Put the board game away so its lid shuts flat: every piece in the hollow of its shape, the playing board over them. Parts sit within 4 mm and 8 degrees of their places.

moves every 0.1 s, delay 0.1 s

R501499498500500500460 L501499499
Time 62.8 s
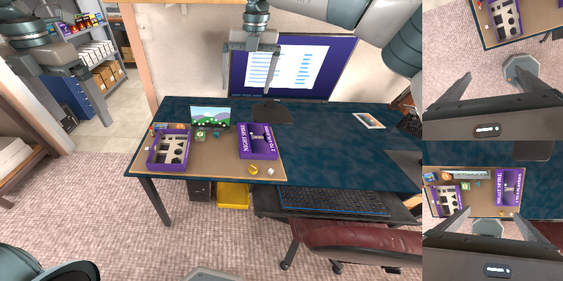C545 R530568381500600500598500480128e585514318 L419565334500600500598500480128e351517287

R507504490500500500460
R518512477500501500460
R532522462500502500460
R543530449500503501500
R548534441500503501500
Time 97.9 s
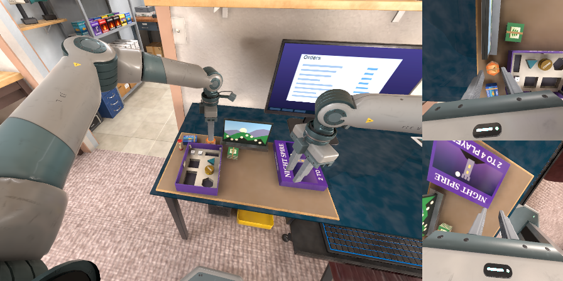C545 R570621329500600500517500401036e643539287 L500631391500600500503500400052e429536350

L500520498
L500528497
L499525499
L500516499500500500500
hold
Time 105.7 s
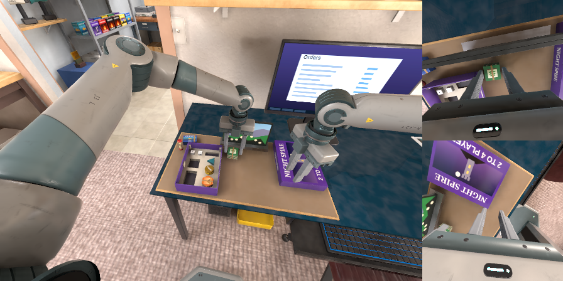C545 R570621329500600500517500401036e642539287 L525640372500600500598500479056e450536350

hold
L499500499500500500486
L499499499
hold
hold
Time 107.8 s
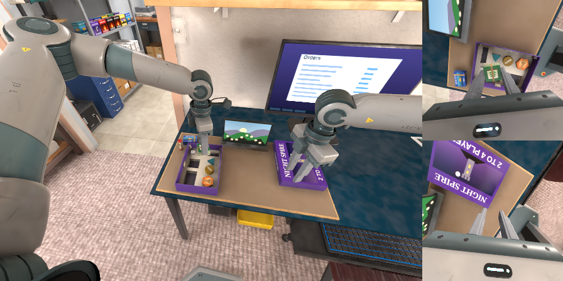C545 R570621329500600500517500401036e643539287 L490622361500600501517501401046e413527345

L473509489499526501500
L484509493499516501500
hold
hold
hold
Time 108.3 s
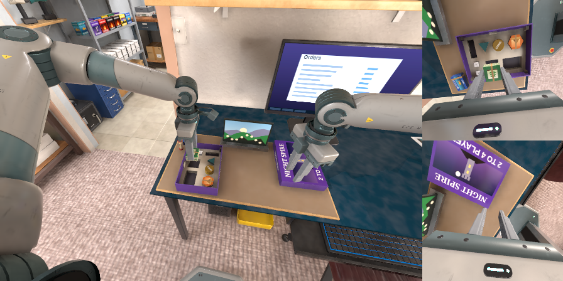C545 R571620329500600500517500401036e643539287 L482625357500600500486500401046e403530342

L501509499501499500500
L501520499
L501528499
L501528499e507516506
L500522499
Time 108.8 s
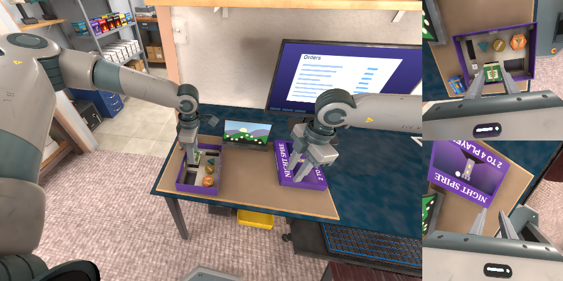C545 R571620329500600500517500401036e643539287 L482632357500600500487500401046e404533343

L500517499
L499512499
L500510499
L500510499
hold
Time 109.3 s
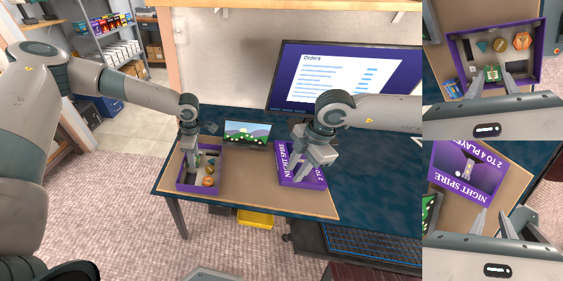C545 R571621330500600500517500401036e643540287 L482638358500600500487500401046e405537345

hold
L501499499
L501499499501500499500
hold
hold
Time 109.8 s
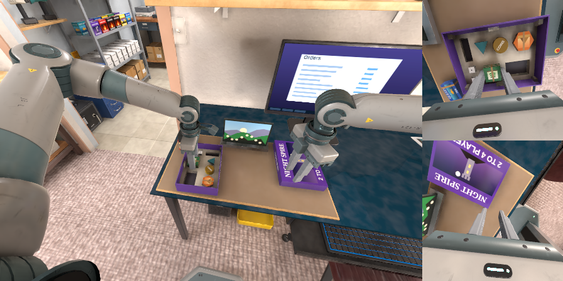C545 R571621329500600500517500401036e643539287 L482640357499600501487501401046e406538345

L501499499500500499510
L501499499500500499504
hold
hold
L500497499
L500490499
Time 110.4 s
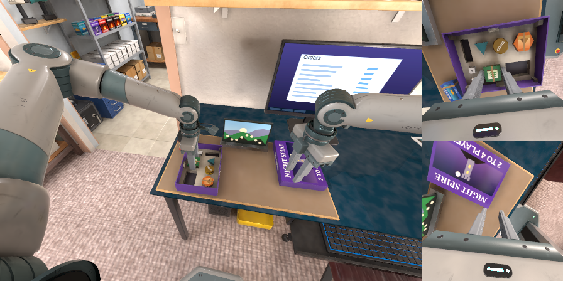C545 R570621329500600500517500401036e643539287 L482640357500600501487501401050e405538344

L500481500
L499467502
L498458508500499500500e496477494
L494464526500497500500e497482495
L490478546500494500500e501493499
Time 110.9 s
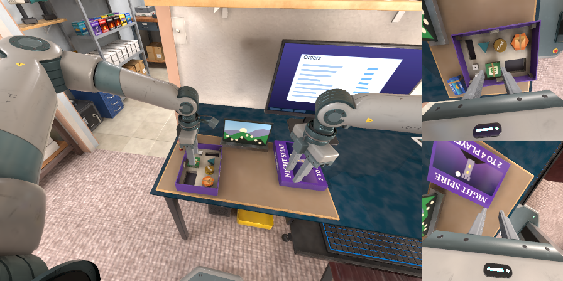C545 R571621329500600500517500401036e643539287 L482630358500600501487501401050e403533343

L486493560499492500500e505506503
L486501565500492500505e509511506
L486506563500492500500e513515508
L487508558501493500500e516516509
L490513542501495500500
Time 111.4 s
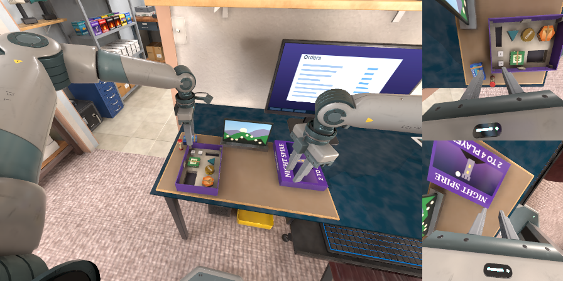C545 R571621329500600500517500401036e643539287 L477626385500600499499499400055e406535344

L494517526501497500500
L497514511
hold
L500501500
hold
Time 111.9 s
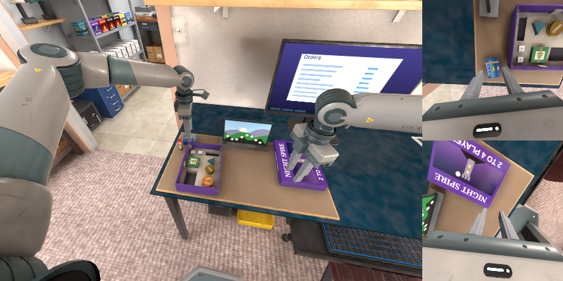C545 R570620329500600500517500401036e643539287 L474631394500600499502499400055e409538346

hold
L501510498
L501519498
L501526498
L501523499
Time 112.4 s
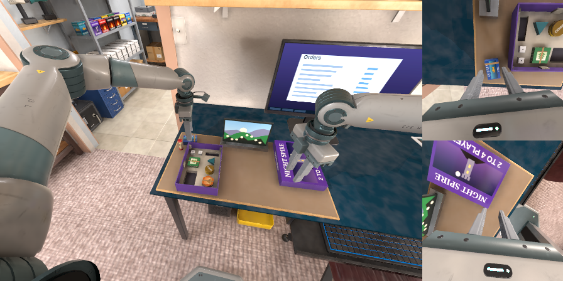C545 R571620329500600500517500401036e643539287 L475634394500600500502500400055e409540346

L500515499
hold
hold
L500499499501500500486
hold
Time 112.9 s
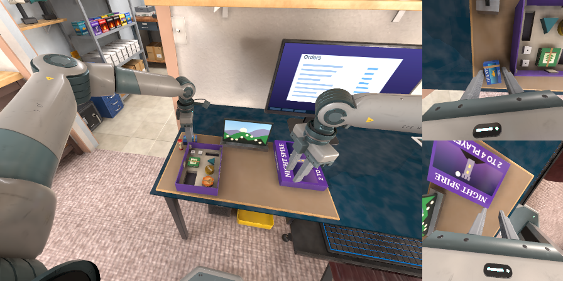C545 R570620329500600500517500401036e643539287 L475641394500600500502500400055e410544347

L500499499
hold
hold
hold
L500497499
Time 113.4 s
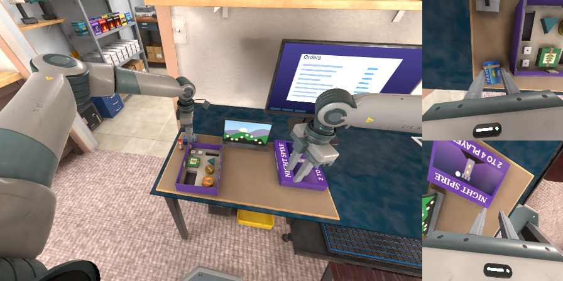C545 R571620329500600500517500401036e643539287 L475641394500600501502501400044e410544347

L500487499e504493501
L500473499500500500496e502484499
L500454499e500475497
L500441496500498500500e498470495
L501436488500491500500e494467492
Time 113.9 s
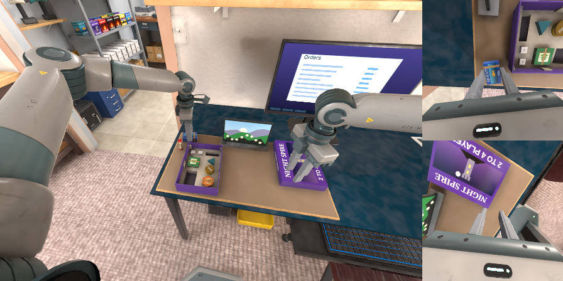C545 R570621329500600500517500401036e643539287 L475634394500600501502501400044e409539346

L501441476499483500500e492466490
L502460462499473500500
L503480453499467500500
L504498447499463500500
L504507447499462500500e493490494
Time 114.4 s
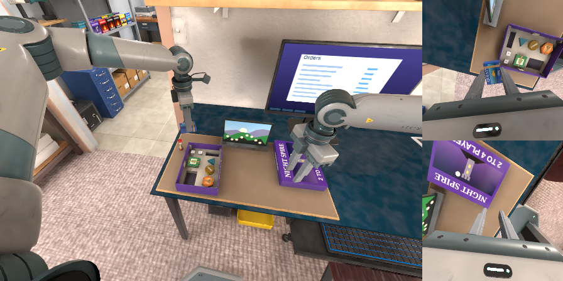C545 R571621329500600500517500401036e643539287 L476612383500600501530501405044e404525341

L505511446499461500500e495491495
L504512447499461500500e498492496
L504512446499461500500e498493497
L504512446499461500500e502494499
L504513447499461500500e503494500
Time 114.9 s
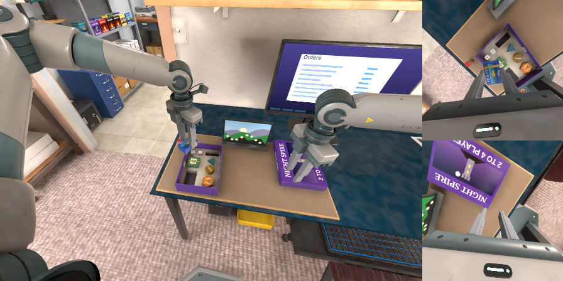C545 R570621329500600500517500401036e643539287 L478617360500600501578501437044e401520338

L505514449499463500500
L504515458499470500500
L503516470499479500500
L501512483500488499500
hold
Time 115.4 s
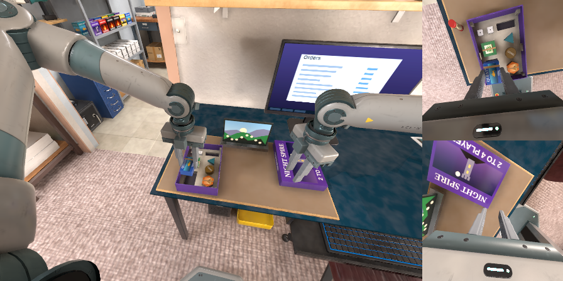C545 R570621329500600500517500401036e643539287 L479623341499600500598501482044e403519339

hold
hold
hold
L500510500
L499521501
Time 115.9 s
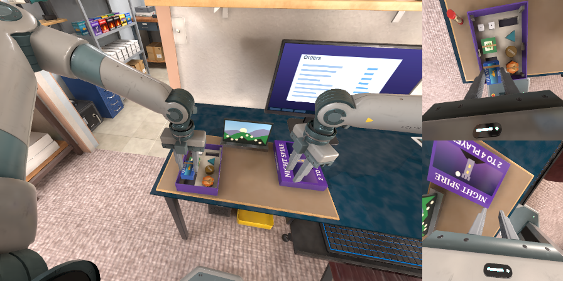C545 R571621329500600500517500401036e643539287 L480625339500600500599500487044e403520339

L499529501
L499528501500500500500
L499523499e507515507
L500516499e506509505
L500512499
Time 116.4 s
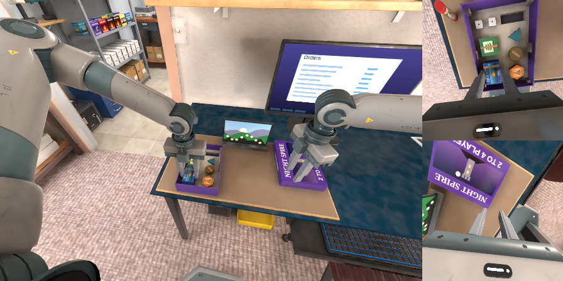C545 R571621329500600500517500401036e643540287 L479637339500600500599500487044e405527342

L500509499
L499506499
hold
hold
hold
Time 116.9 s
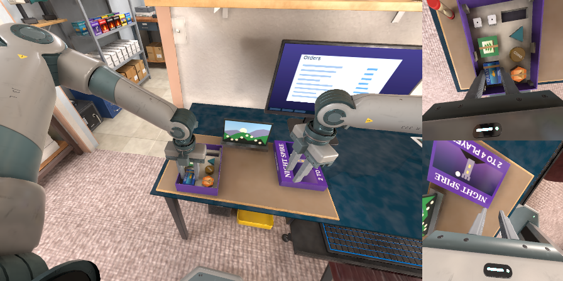C545 R571621329500600500517500401036e643540287 L479640340500600500599500487044e406529343

L500499499500500500510
L500499499500500500504
L500498499
L500490499
L500479500
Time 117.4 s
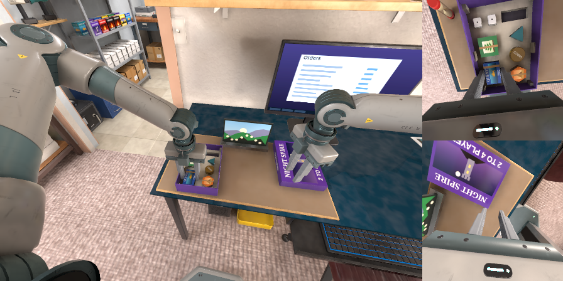C545 R571621329500600500517500401036e643540287 L479640339500600500599500487048e406529343

L498465502500503498500
L495458506499508496500
L491464515498517490500
L486478523498526485500
L483492529499531481500e443525475
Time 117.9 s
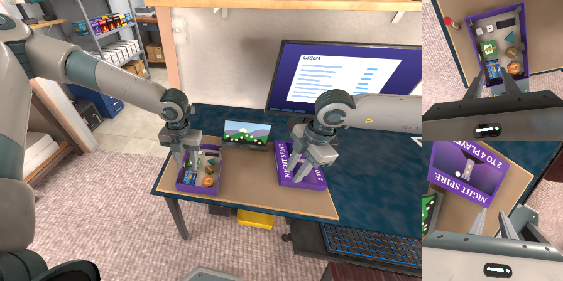C545 R570621330500600500517500401036e642540287 L478626343507600498596493474048e398523338

L482498531500533480491
L482500531502533479500
L483499531505533478500
L482500530507532478500
L482499531509532477500
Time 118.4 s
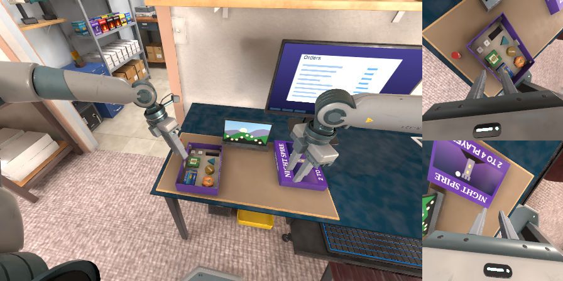C545 R571621329500600500517500401036e643539287 L470625356535593489566467433039e376536328

L482499531511531477500
L483499531512530476500
L483498530514528476500e492530494
L483498530515527475500e497529497
L482497530517525474500e502529502
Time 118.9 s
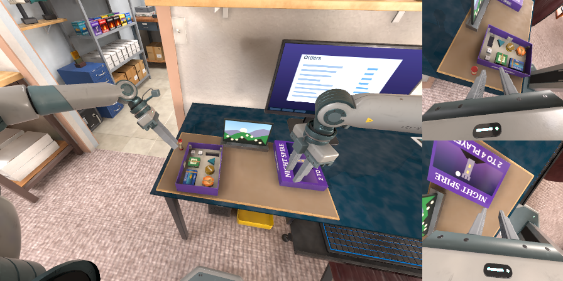C545 R571621329500600500517500401036e643539287 L463624370559578481517465408039e367551322

L482499531518524474500
L482504530519522474500
L483511528519520475500
L488519520515514481500
L493523512510508489500
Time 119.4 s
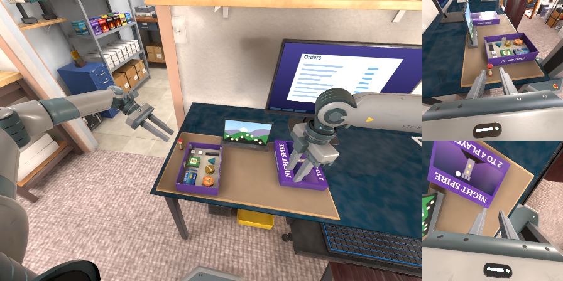C545 R571620329500600500517500401036e643539287 L455626384578557475475492404039e370565323

L498517504
hold
L500501499501500500500
hold
hold
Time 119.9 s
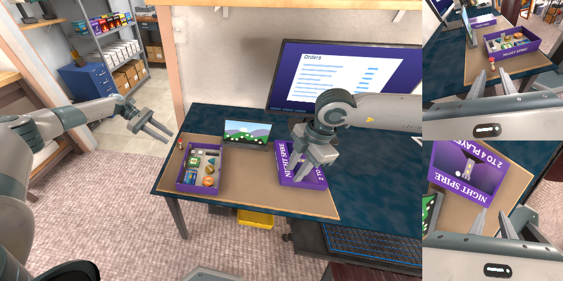C545 R571620329500600500517500401036e643539287 L453632386581553475470500405039e373572325

L509504496
L518509493
L525513491
L525513491
L522512492
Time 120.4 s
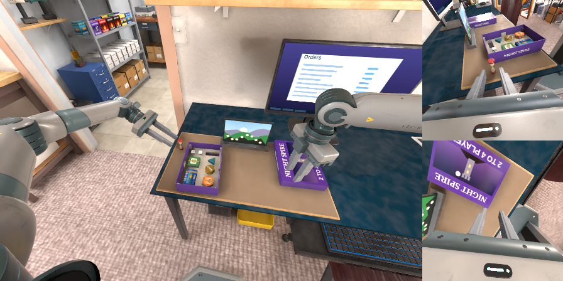C545 R571620329500600500517500401036e643539287 L459635384581553475470500405039e374573325

L519511493
L513507495
hold
hold
L500499499500500500478
